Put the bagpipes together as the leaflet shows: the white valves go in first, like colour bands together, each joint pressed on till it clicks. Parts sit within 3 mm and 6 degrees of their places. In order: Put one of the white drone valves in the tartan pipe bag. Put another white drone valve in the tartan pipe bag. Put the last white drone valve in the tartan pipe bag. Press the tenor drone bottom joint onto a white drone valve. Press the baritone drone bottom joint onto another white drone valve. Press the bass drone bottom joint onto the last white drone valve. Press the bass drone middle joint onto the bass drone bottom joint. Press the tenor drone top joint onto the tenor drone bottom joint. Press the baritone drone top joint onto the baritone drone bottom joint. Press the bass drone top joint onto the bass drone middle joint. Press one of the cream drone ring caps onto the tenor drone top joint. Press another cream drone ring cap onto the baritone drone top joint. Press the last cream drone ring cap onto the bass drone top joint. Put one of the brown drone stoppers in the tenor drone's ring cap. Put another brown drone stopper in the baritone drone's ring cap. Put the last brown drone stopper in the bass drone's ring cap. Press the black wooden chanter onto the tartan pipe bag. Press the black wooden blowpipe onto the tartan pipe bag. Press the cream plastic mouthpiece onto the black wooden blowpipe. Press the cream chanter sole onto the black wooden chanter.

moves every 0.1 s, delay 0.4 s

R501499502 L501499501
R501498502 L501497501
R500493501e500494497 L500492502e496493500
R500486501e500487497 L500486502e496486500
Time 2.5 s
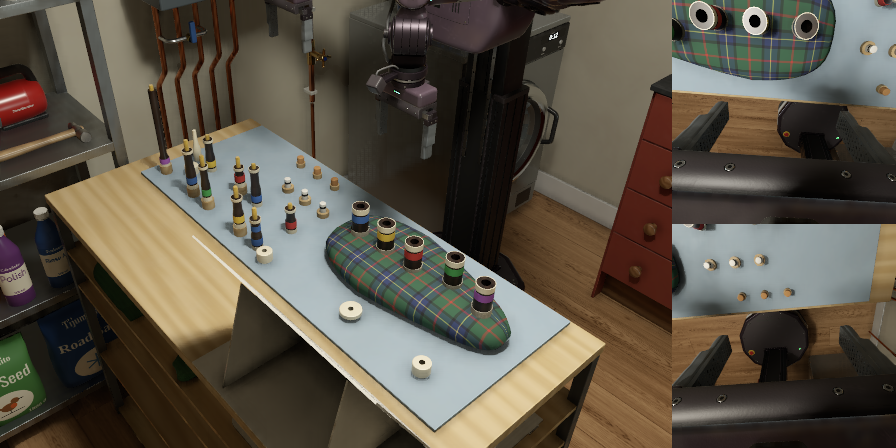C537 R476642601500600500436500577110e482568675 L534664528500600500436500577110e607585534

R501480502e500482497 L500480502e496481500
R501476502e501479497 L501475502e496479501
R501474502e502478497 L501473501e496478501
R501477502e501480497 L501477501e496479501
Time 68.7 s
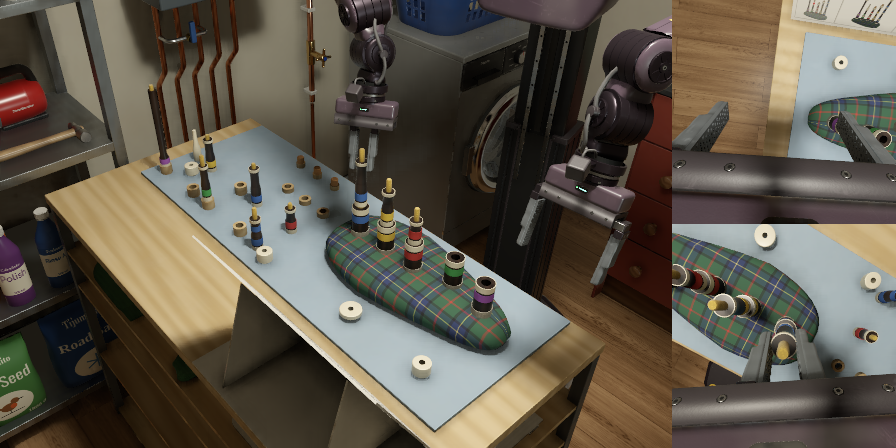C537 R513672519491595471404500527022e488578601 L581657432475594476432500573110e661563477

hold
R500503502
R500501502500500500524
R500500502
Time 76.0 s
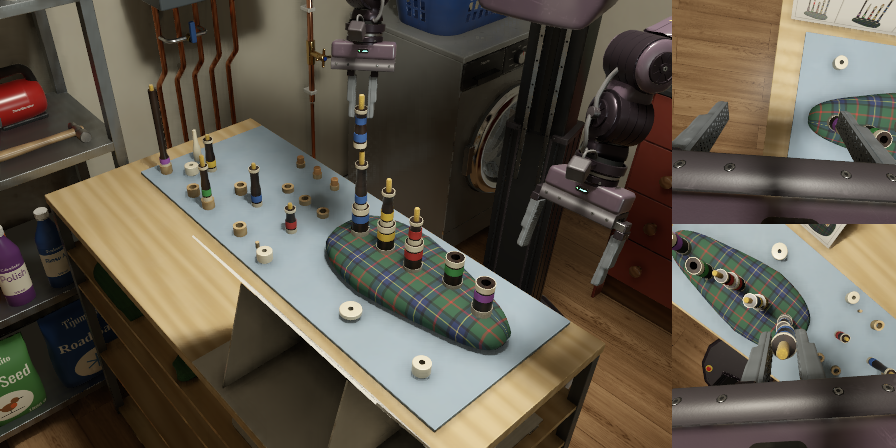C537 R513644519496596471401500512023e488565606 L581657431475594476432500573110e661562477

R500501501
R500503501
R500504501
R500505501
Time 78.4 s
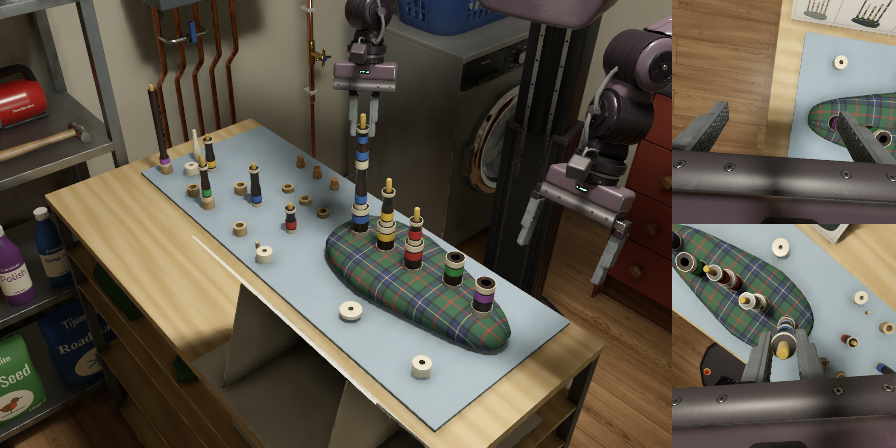C537 R513653518496595470401500512022e487569605 L581657432475594476432500573110e661562477

hold
hold
hold
hold
R501499502
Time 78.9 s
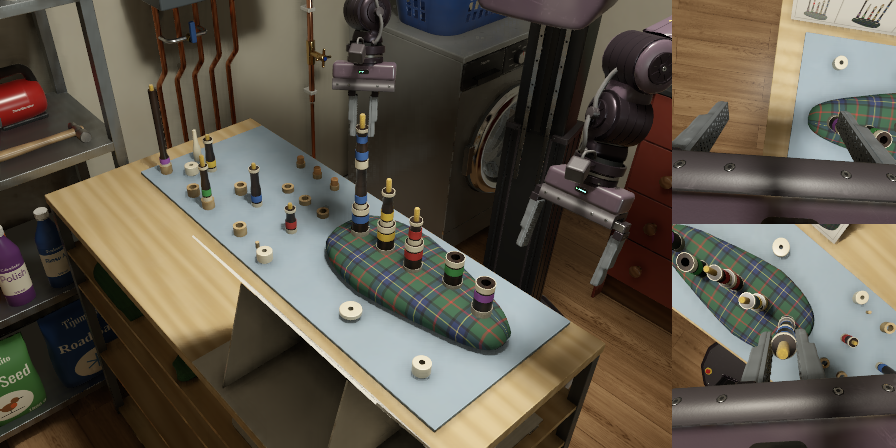C537 R513653518497595470401500512028e487569605 L581657431475594476432500573110e661562477

R500503509
R499509518
R497520527500501500500e497505518
R493529531e497510521 Le495500499
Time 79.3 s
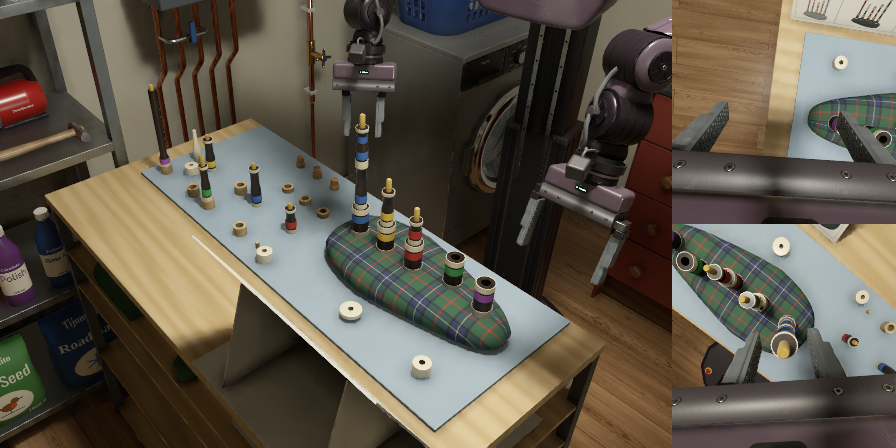C537 R513653519497595470401500512046e487569605 L581657431475594476432500573110e661562477

R486535527500502500500e497515521
R479537521500503500500e499515517
R471536512500504500500
R467535507500505500500
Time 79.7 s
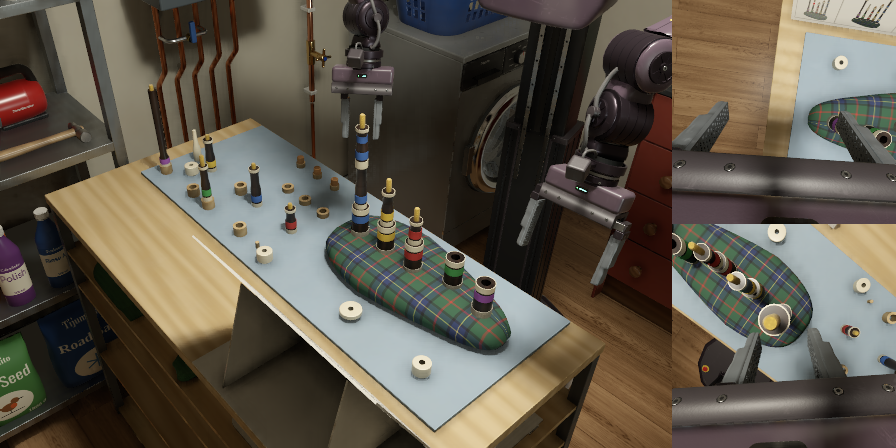C537 R512661528496595471401500513046e486572614 L581657431475594476432500573110e661562477

R466535506500505500500
R467535508499504500500
R467534512499504500500
R468532515500504500500
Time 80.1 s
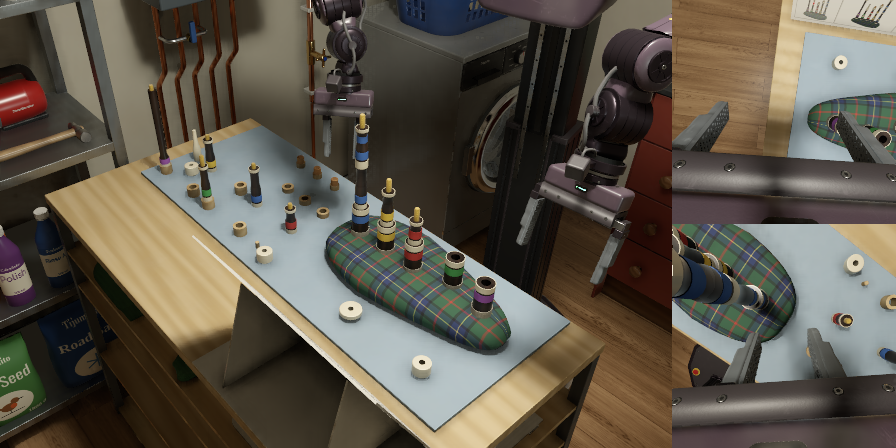C537 R500678534495596471402500519046e486578620 L581657432475594476432500573110e661562477

R471528513500503501500e501508496
R476523509499502501500
R484517504
R491513502
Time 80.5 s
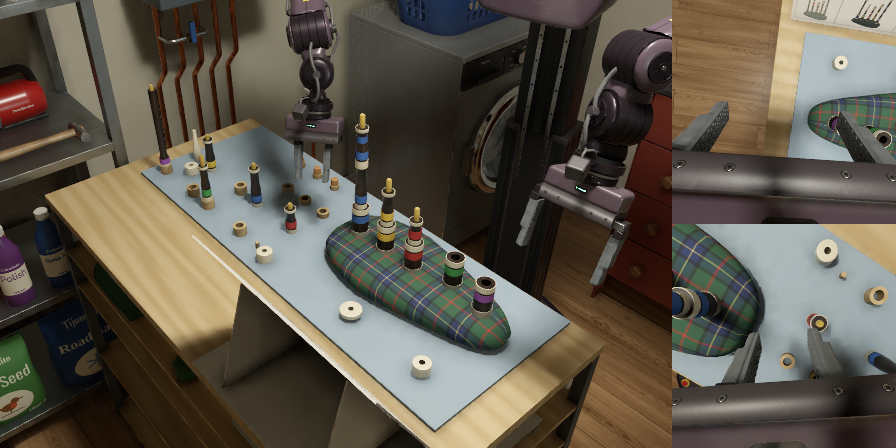C537 R485693539493596472403501525046e486584621 L581657432475594476432500573110e661562477

R497507501
hold
hold
hold
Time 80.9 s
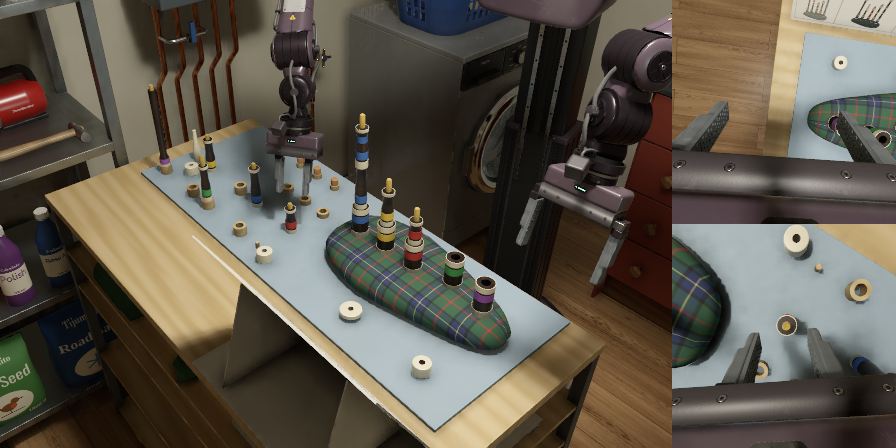C537 R477702541492595471404500527046e487587620 L580657432475594476432500573110e661562477

hold
R501499500
hold
R501499500
hold
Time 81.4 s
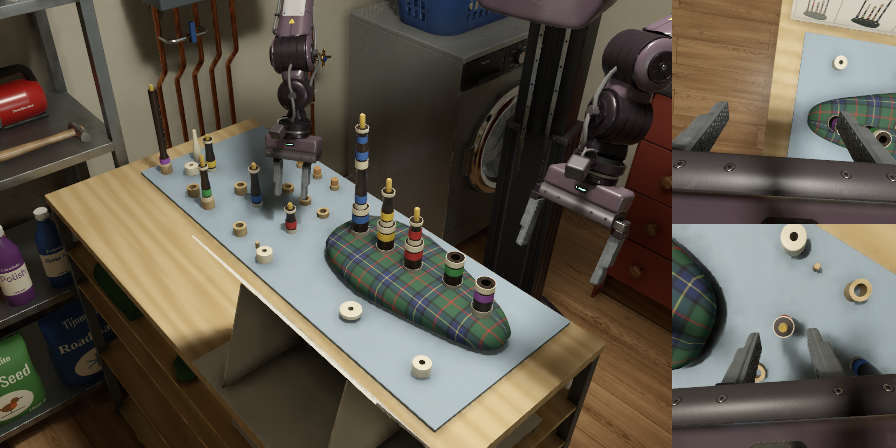C537 R477703541492595471404500527046e487588620 L581657432475594476432500573110e661562477

hold
R500506499
R500513497
R500517495
R499518495
R500515496
R500509498
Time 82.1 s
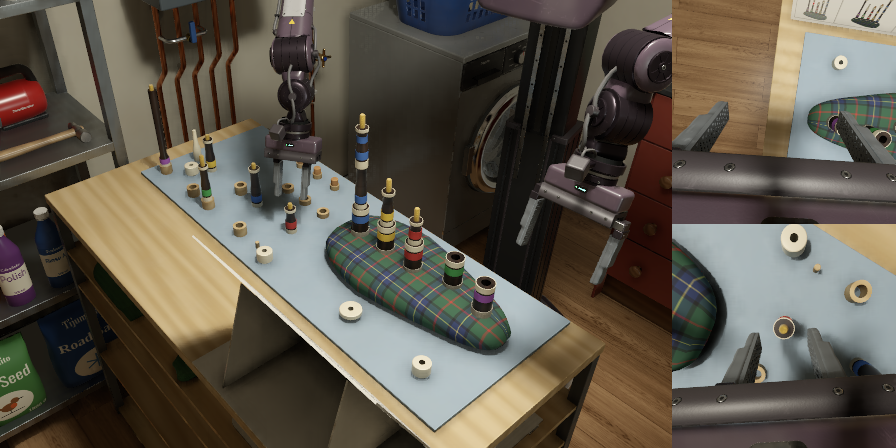C537 R477705540492595471404500527046e487589618 L581657432475594476432500573110e661562477

R500503500500501500500
hold
R501499501
R501500501500500500460
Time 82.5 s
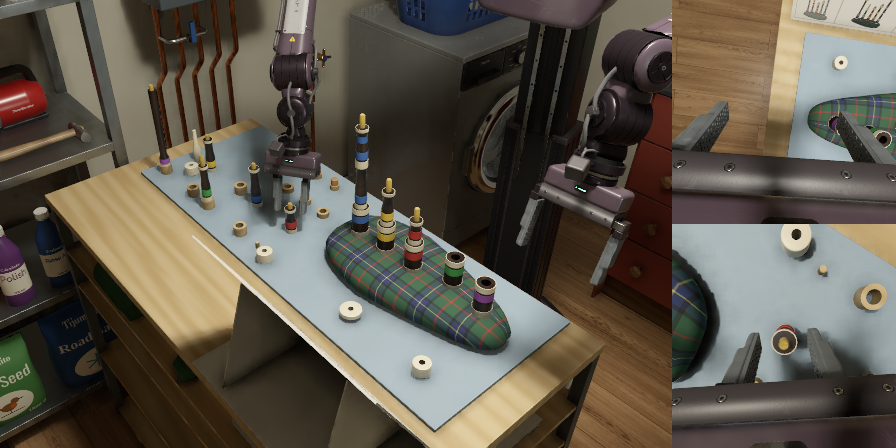C537 R476712538492595471404500527046e489594613 L580657431475594476432500573110e661562477

R501500501500500500460
R501499501500500500460
hold
R500499501500500500468
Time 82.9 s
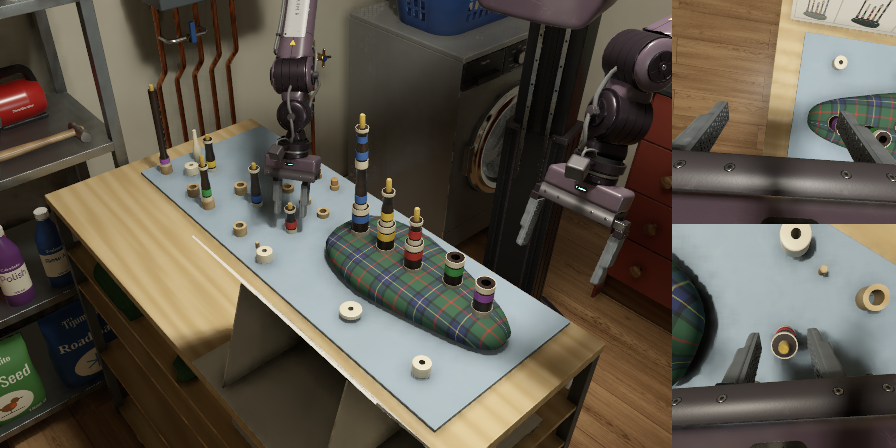C537 R476712538492595471404500528046e489594613 L581657432475594476432500573110e661562477

hold
R501498501
R501490501
R501479500e497488502
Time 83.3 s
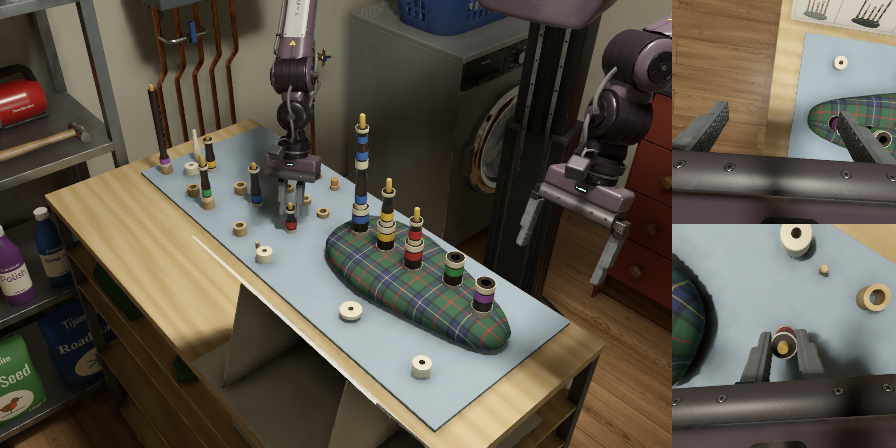C537 R476713538492596471404500528023e489594613 L581657432475594476432500573110e661562477

R504467500e495480505
R509459501
R521459500
R531464499
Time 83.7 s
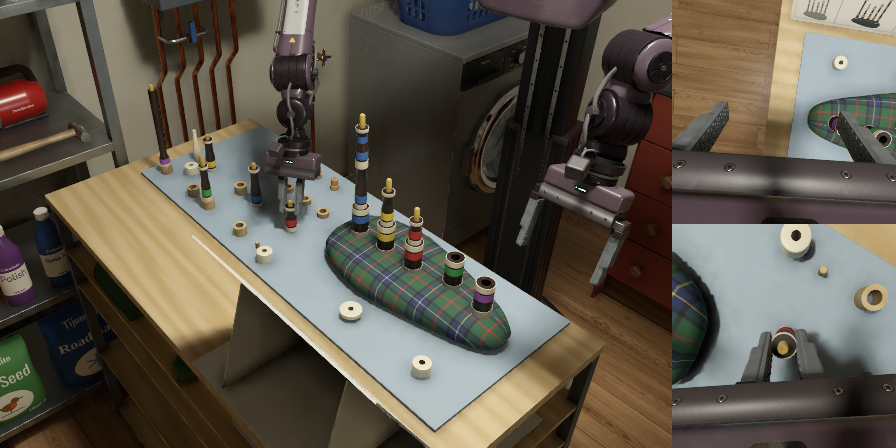C537 R476710538492595471404500528023e488593614 L581657431475594476432500573110e661562477

R540472498
R546478497
R549480495
R549480495e500495483
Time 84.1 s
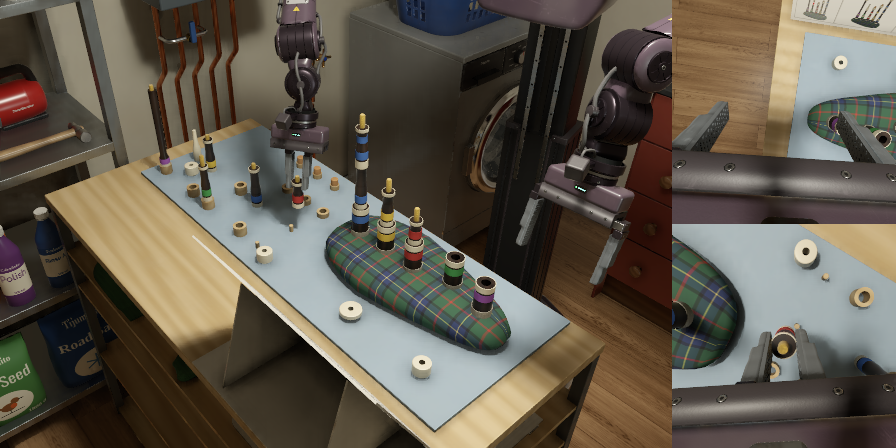C537 R485691537492595471404500528023e486583621 L581657432475594476432500573110e661562477

R548480494e501496478
R548480492500499500500e502497473
R547480489500498500500e505497466
R544479484500497500500e507495461
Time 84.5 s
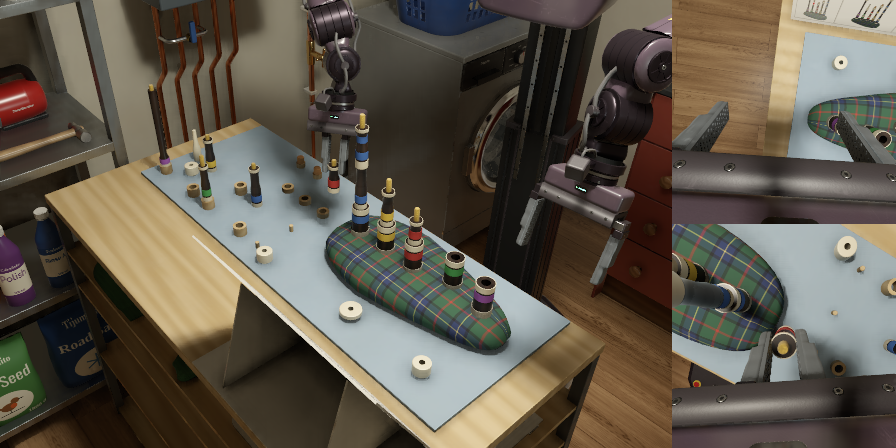C537 R505682535492595471404500528023e486581618 L581657431475594476432500573110e661562477

R540479476500494500500
R535479469500492500500
R526481463501491500500
R518481457500490500500
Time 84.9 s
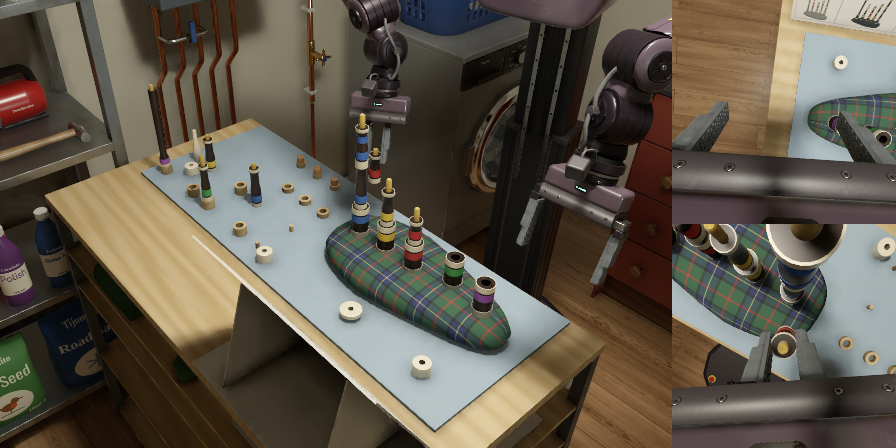C537 R525673530493595471403500525023e487579605 L581657432475594476432500573110e661562477

R510482454500489500500e515490466
R505485454500490499500e516491469
R501488458499492499500e515494474
R499492465499494500500
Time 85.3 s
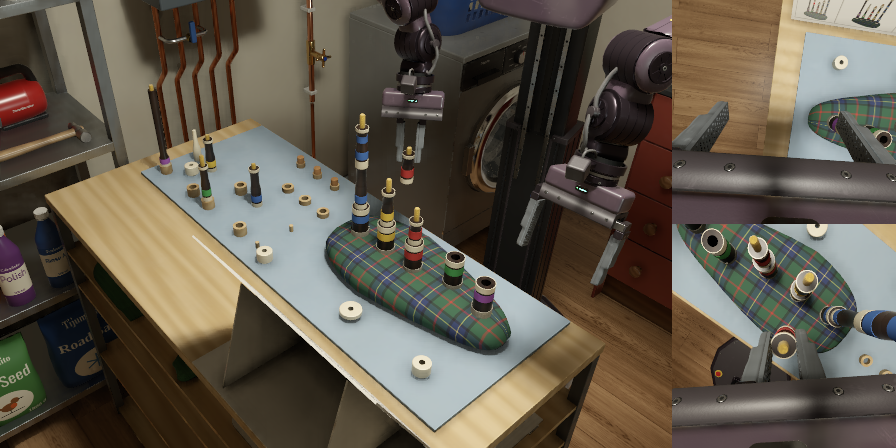C537 R537665513496596471401500512023e493577587 L581657431475594476432500573110e661562477

R497497476
R498502486499499500500
R499502495499499500500
hold
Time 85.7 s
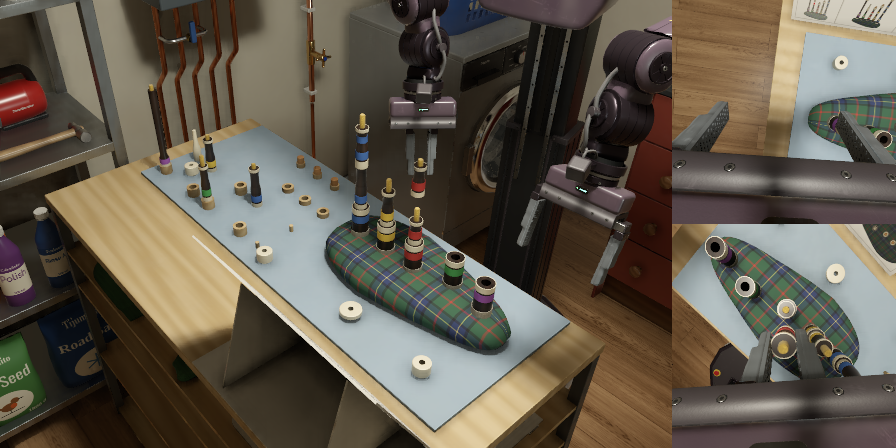C537 R538660496501596471400501500023e499574578 L581657431475594476432500573110e661562477

hold
hold
hold
hold
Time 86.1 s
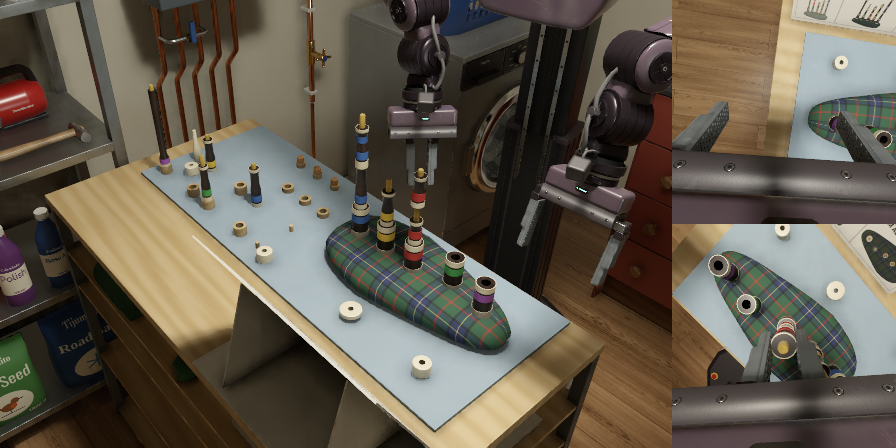C537 R538661490501595470400500497023e502574573 L581657431475594476432500573110e661562477

R499500502
hold
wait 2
R500500503
R501502503
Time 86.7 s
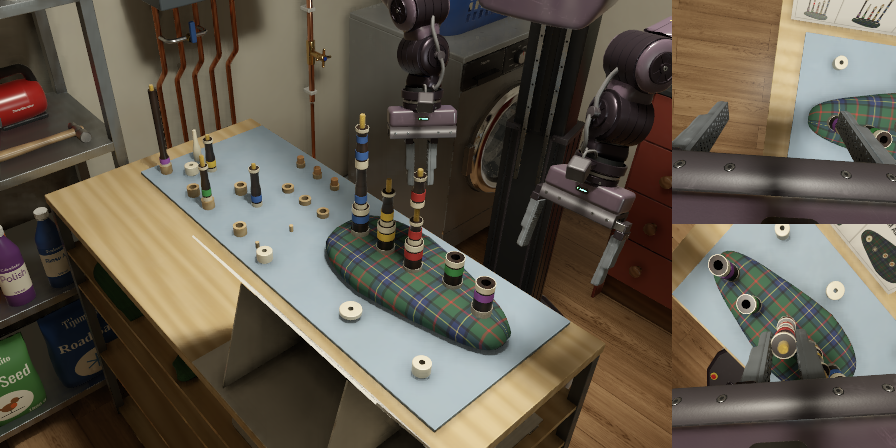C537 R537661490501595470400500497023e502574573 L581657431475594476432500573110e661562477

R501503502
R500504502
R499505502
R499505502
R500505502
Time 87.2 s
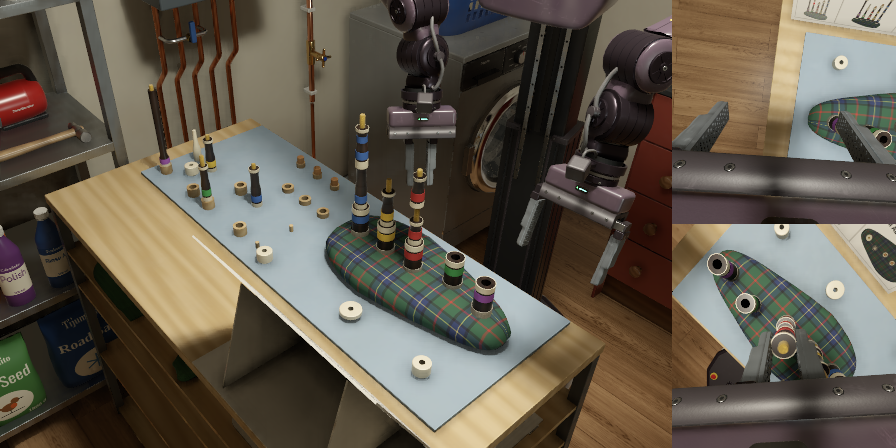C537 R537662490501595470400500497023e502575573 L581657431475594476432500573110e661562477

R500506502
R500505502
R500505502
R500506502
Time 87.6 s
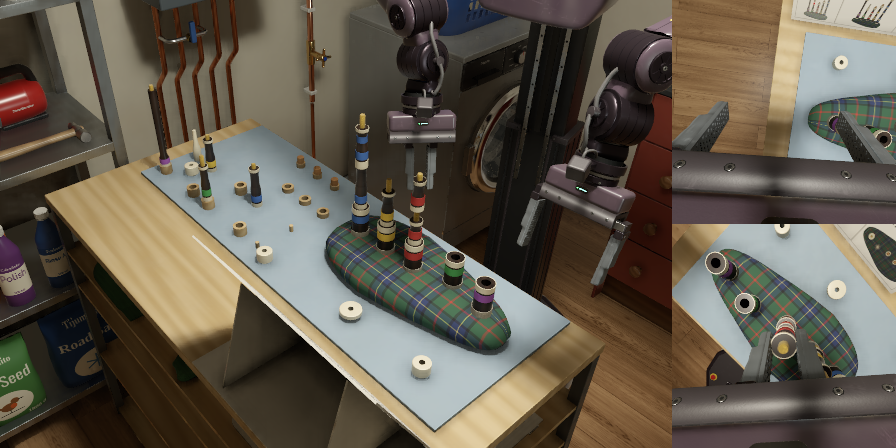C537 R537664490501595470400501497023e502576573 L581657431475594476432500573110e661562477

R500506502
R500506502
R499507502
R499508503
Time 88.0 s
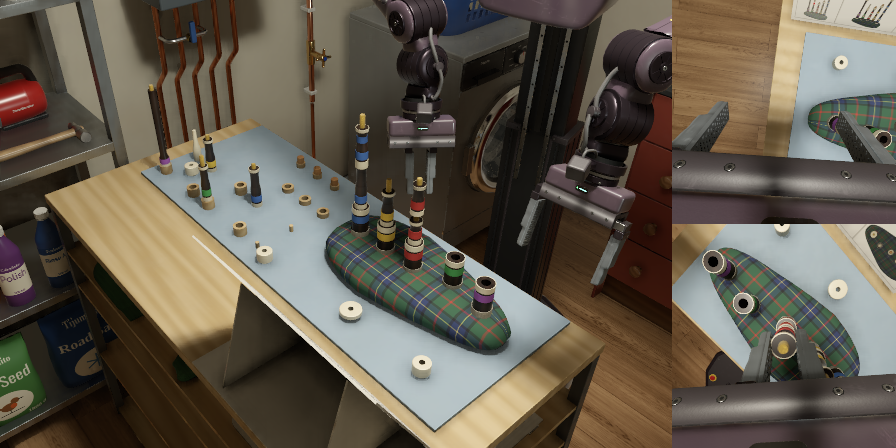C537 R537666490501595470400500498023e502578573 L581657431475594476432500573110e661562477

R499509503
R499510503
R500509503
hold
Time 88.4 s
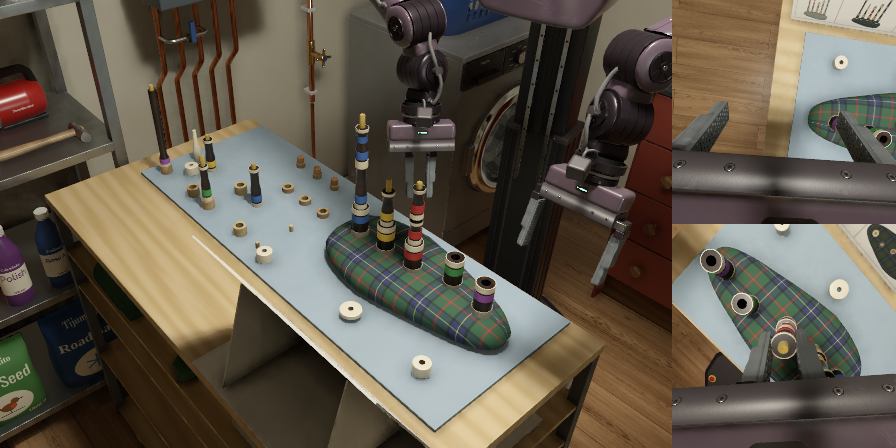C537 R537668490501595470400500497023e502579573 L581657432475594476432500573110e661562477

hold
R499503503
R499501503501500500524
R500500503
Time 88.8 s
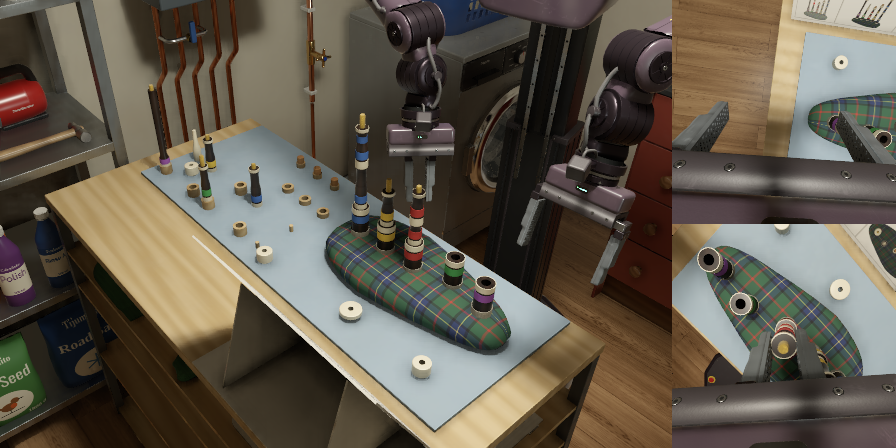C537 R537670490501595469400500497022e502580573 L581657432475594476432500573110e661562477

hold
hold
hold
hold
R500497503
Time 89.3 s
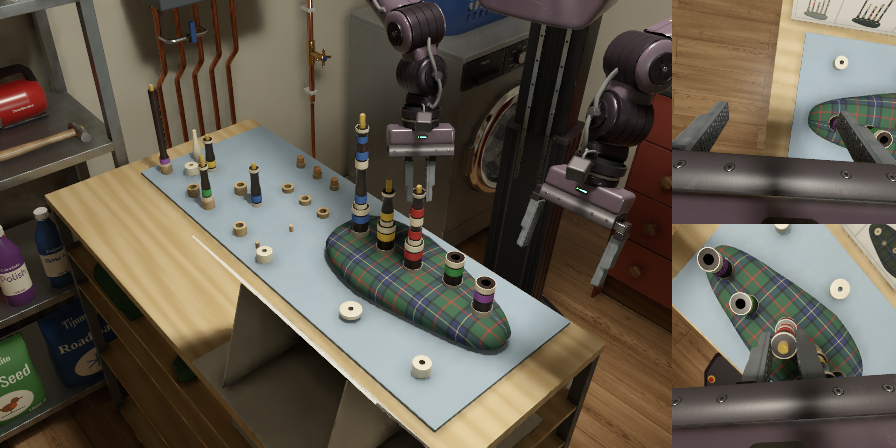C537 R537670490501595470400500497026e502580573 L581657431475594476432500573110e661562477

R499491510e498493502
R498485519
R497479532500503500500
R495476544500505500500
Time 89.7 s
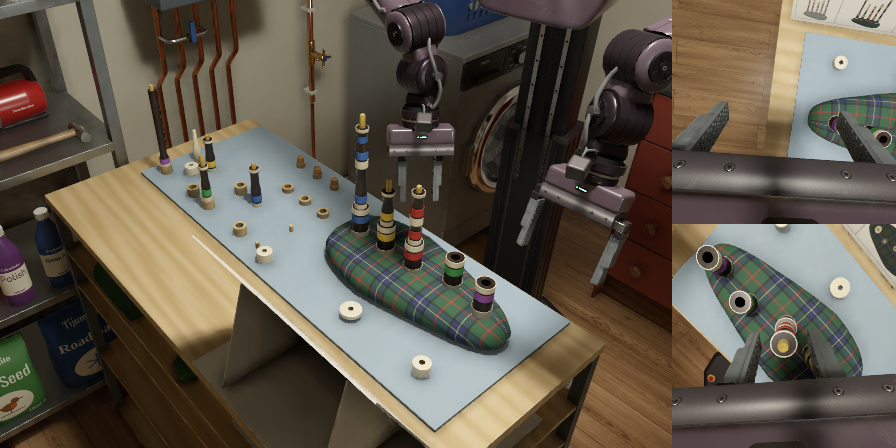C537 R538670490501596470400500497046e502579573 L581657431475594476432500573110e661562477

R492481550500507500500
R489490553500508500500
R486501552500509500500e483499539
R482510551501510500500e485502540
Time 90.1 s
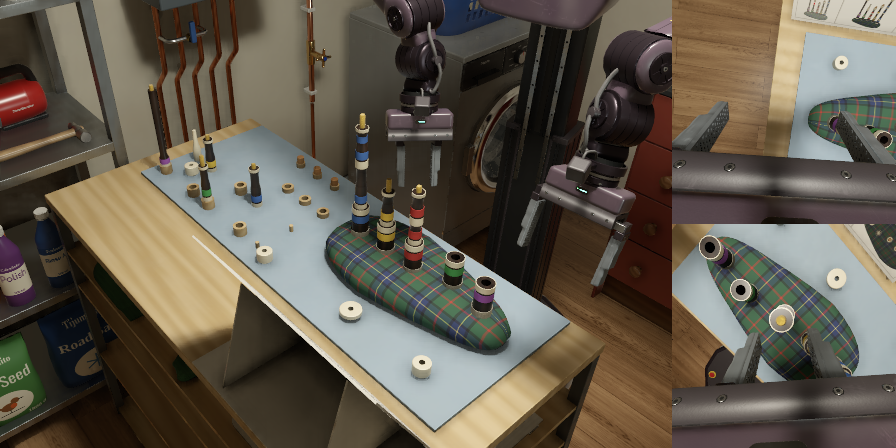C537 R537663500500596470400500500046e496574582 L581657431475594476432500573110e661562477

R477516548501511500500e488507543
R472519545500512500500e491509547
R467518541500512500500e495508548
R462516538500512500500e498505549
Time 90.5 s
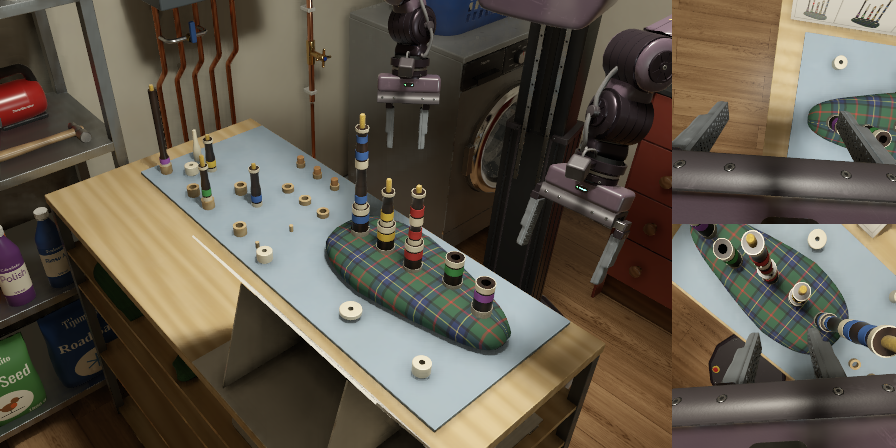C537 R531660523496595470401500513046e488574601 L581657432475594476432500573110e661562477

R458513534500513500500e503503545
R455511531500514500500e504502543
R453508529500514500500e506499538
R453507528500514500500
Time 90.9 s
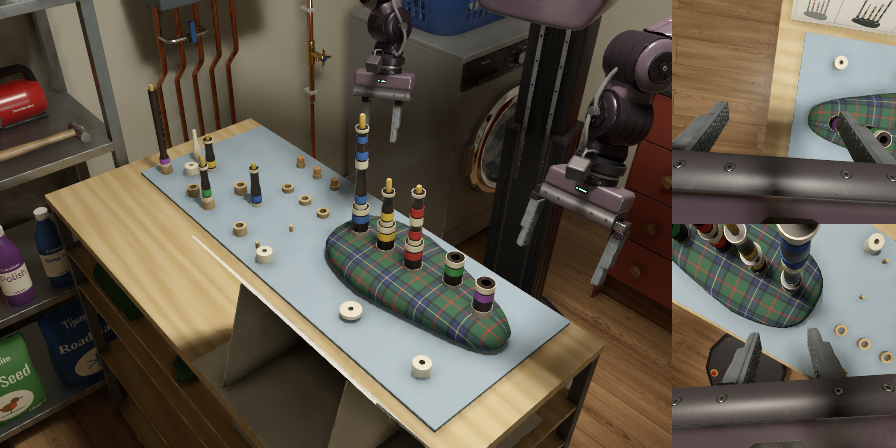C537 R518668541491595472405500531046e486577623 L581657431475594476432500573110e661562477

R453507528500514500500
R454508530500514500500
R456509532500514500500
R458511533500513500500
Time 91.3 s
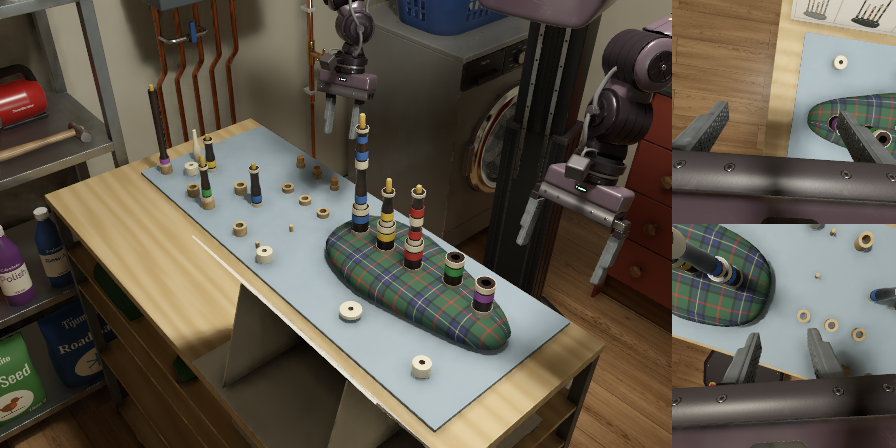C537 R498672555485595474413500550046e489577641 L581657432475594476432500573110e661562477

R459513534500513501500
R460514535500513501500
R461514535500513500500
R460514535500512500500
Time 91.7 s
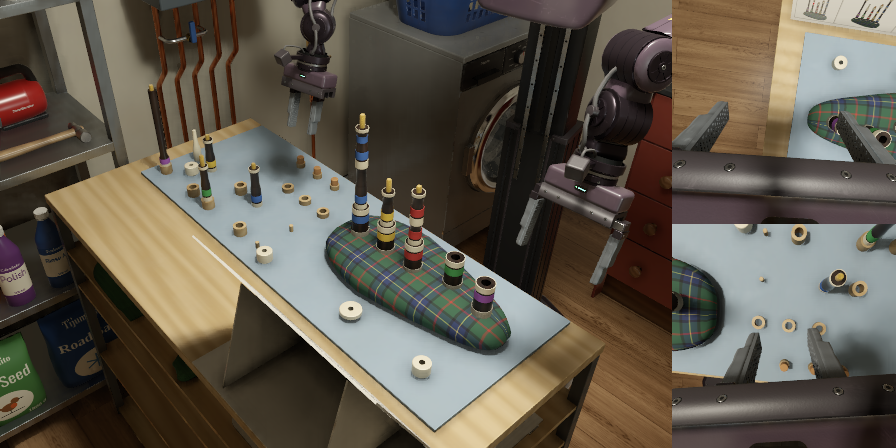C537 R478677568481596478426501567046e493577652 L581657432475594476432500573110e661562477

R459514533500511501500
R458514532500511501500
R457513529500510500500
R456512526500509500500e490502483
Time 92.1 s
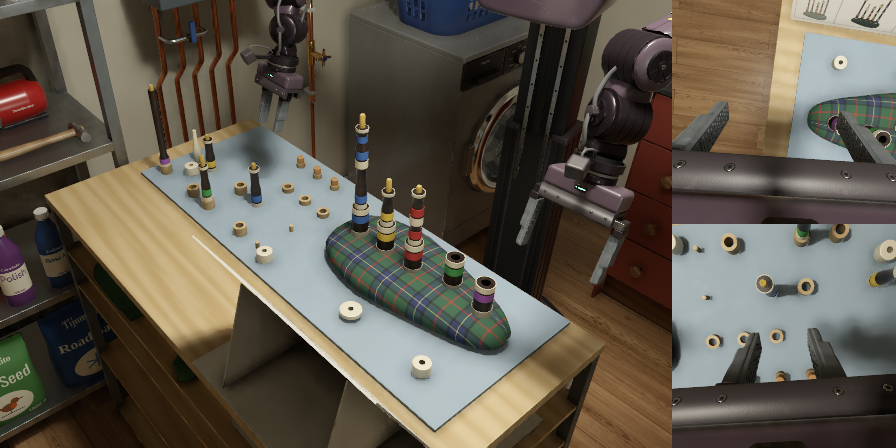C537 R460683583477596482440501580046e496578658 L580657432475594476432500573110e661562477

R460512521500507500500
R464510516500506501500
R476511512501504501500
R486508506500502501500
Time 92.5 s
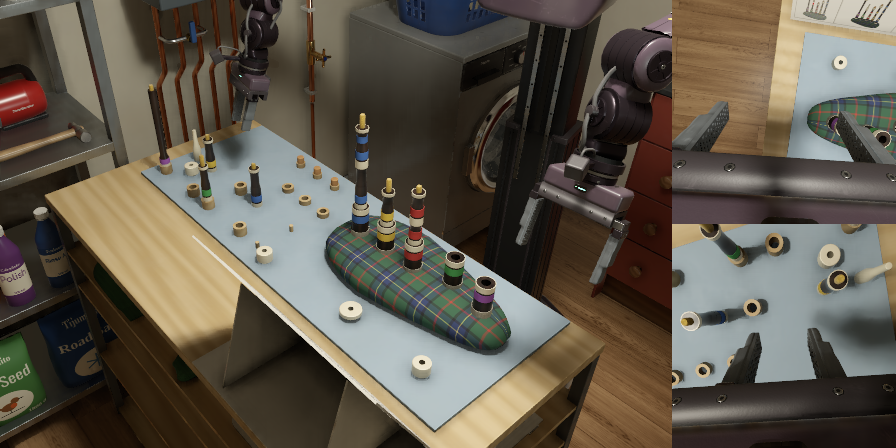C537 R441690597474596486454501589046e494579655 L580657432475594476432501573110e661562477

R495504503500501500500
hold
hold
hold
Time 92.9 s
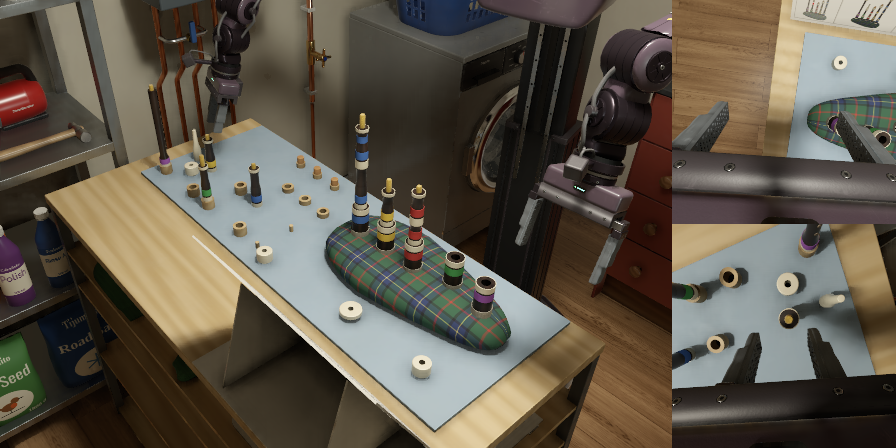C537 R426695603473596488461500592046e492581648 L580657432475594476432501573110e661562477

R501499500
hold
R500502499
R498508498
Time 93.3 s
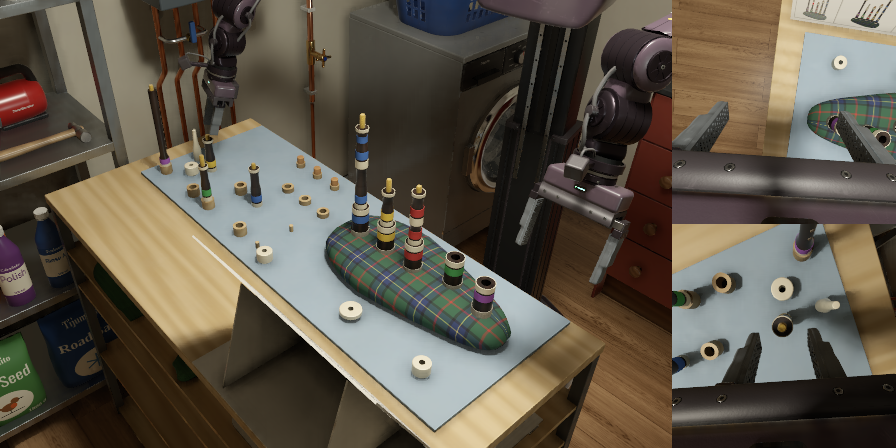C537 R426696604473596488461500592046e491581647 L580657432475594476432501573110e661562477

R497514497500500501500
R496518497
R496517498
R498512499
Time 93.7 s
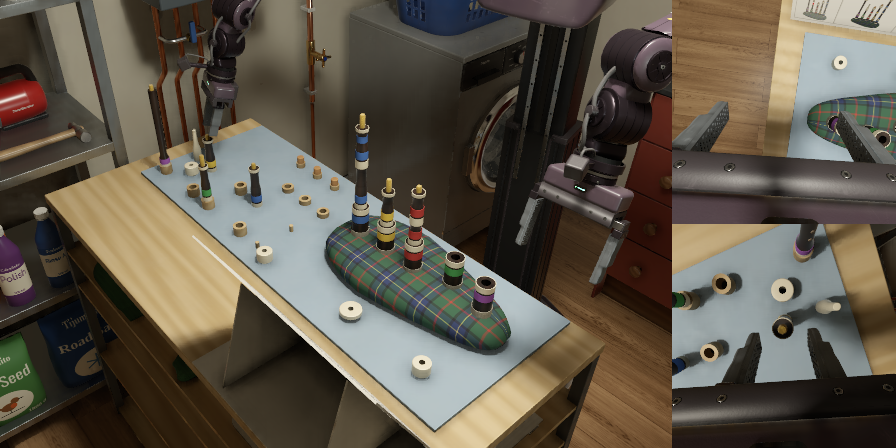C537 R425698603473596488461500592046e491583645 L580657432475594476432501573110e661562477

R499506499
R501501500
hold
R502498500500500500460
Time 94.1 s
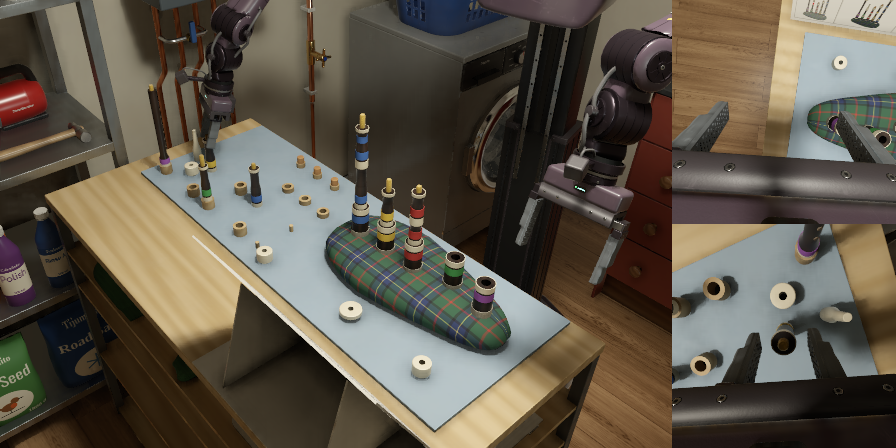C537 R422706602473595488461500592046e489587639 L580657432475594476432501573110e661562477

R501498500500500500460
R501499500500500500460
hold
hold
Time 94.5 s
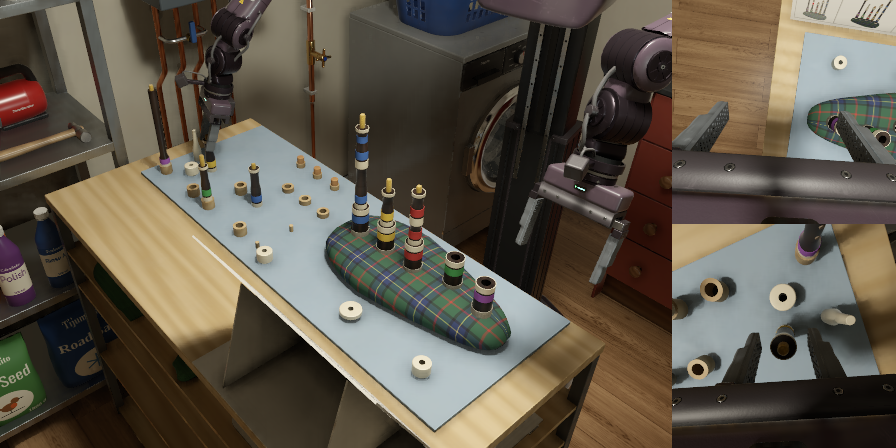C537 R422706602473595488461500592046e489588639 L580657432475594476432501573110e661562477

R502498501500500500463
hold
hold
R502497500
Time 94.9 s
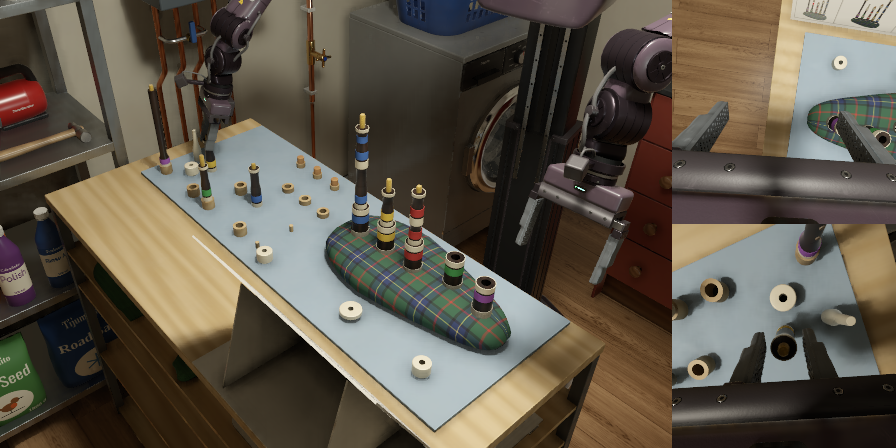C537 R422706602473596488461500592023e489588638 L580657432475594476432501573110e661562477

R502489500
R502479499
R505471496
R510466490
R518466479
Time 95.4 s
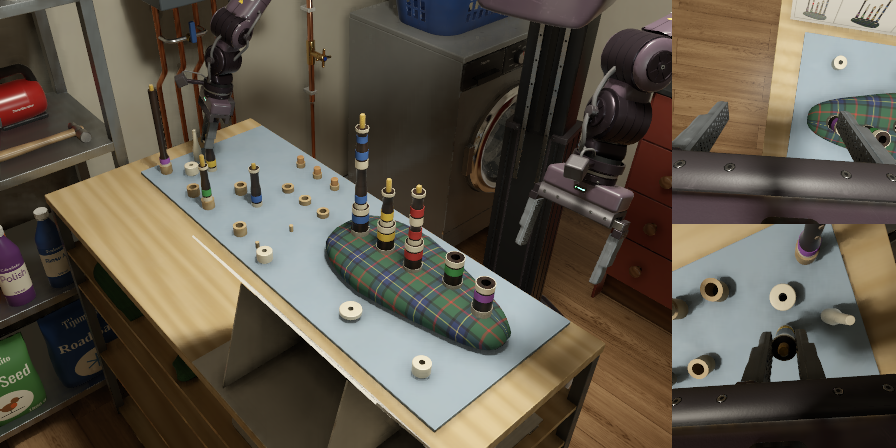C537 R422705602473596488461500592022e490587640 L580657432475594476432501573110e661562477

R524468470e501488505
R529471466500499500500e499491500
R531474464500498500500e498494496
R533477464500494500500e497494494
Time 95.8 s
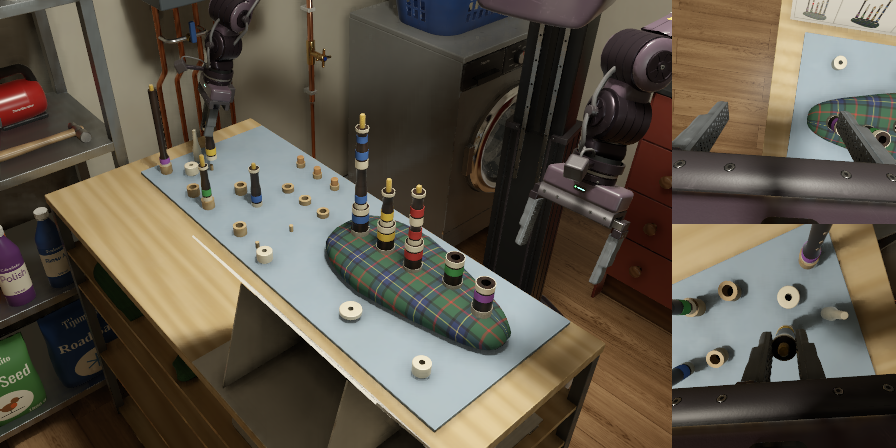C537 R425693599473595488461500592022e491581647 L580657432475594476432501573110e661562477

R534477465500491500500e497495492
R536477466500489500500
R537478466500488500500
R536479465500487500500
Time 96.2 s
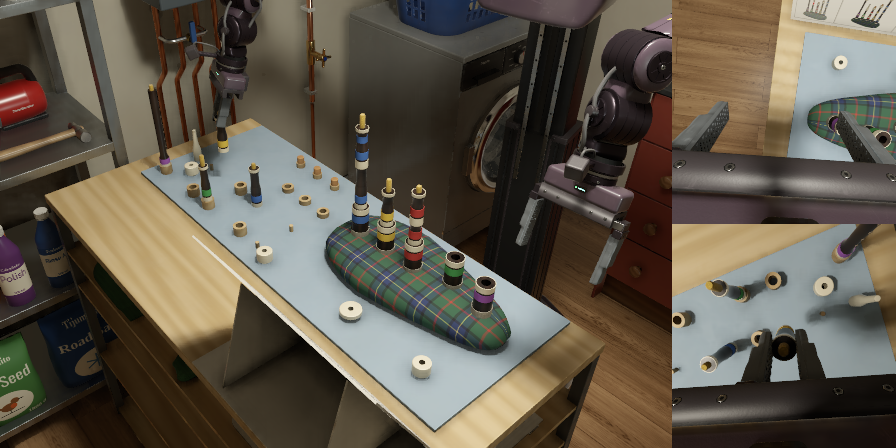C537 R437681583473595488459500591022e491577647 L580657432475594476432501573110e661562477

R535479464500485499500
R534479463500484500500
R533481462500484500500
R532482460500484500500e493492468
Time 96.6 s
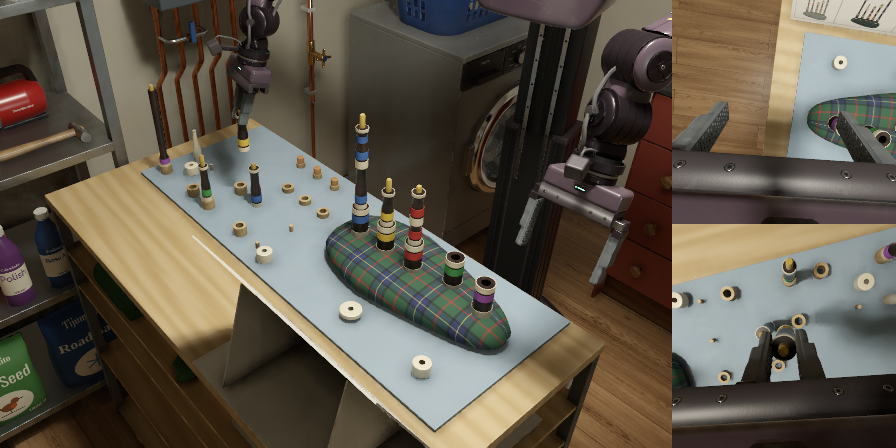C537 R452671568475595483444500583022e490575645 L580657432475594476432501573110e661562477

R530482459500483500500
R528483457500483500500
R527485456500483499500
R527486456500483500500
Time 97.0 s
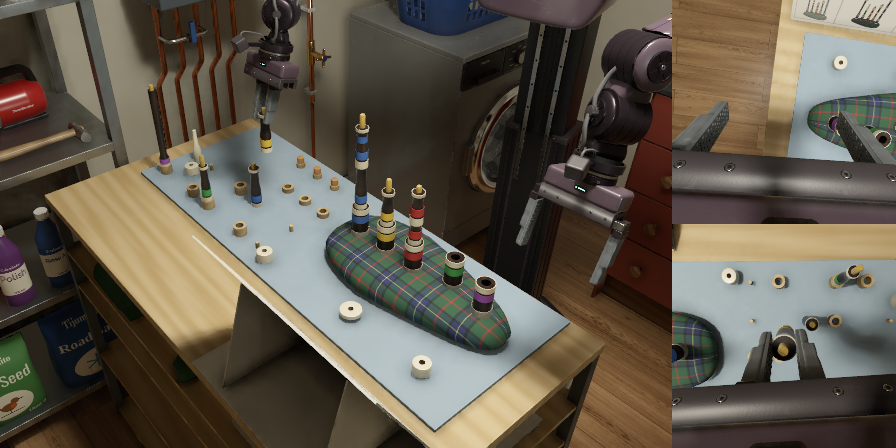C537 R465664553479595478428500569022e488574639 L580657432475594476432501573110e661562477

R528486457500483500500e501493458
R532487460500484500500e504490458
R536488463499484500500
R541488470499485500500
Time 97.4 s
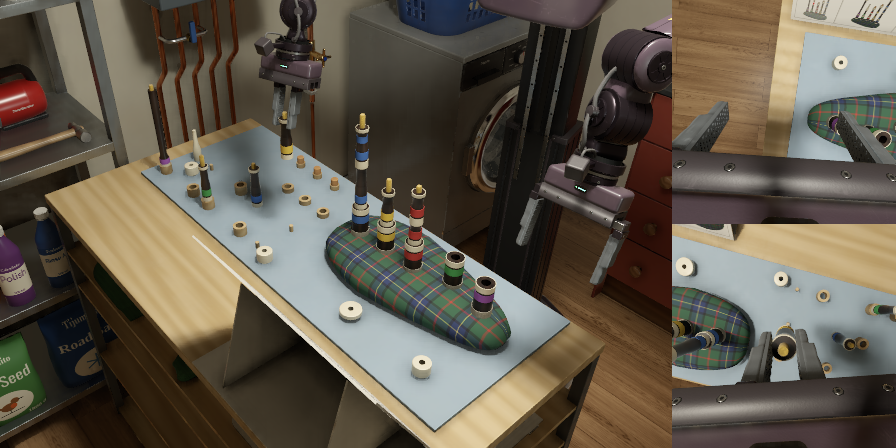C537 R478656531487596474411500545022e486571619 L581657432475594476432500573110e661562477

R546488475500486500500
R549491482500487500500
R550492487500489500500e509494474
R546494492500491500500
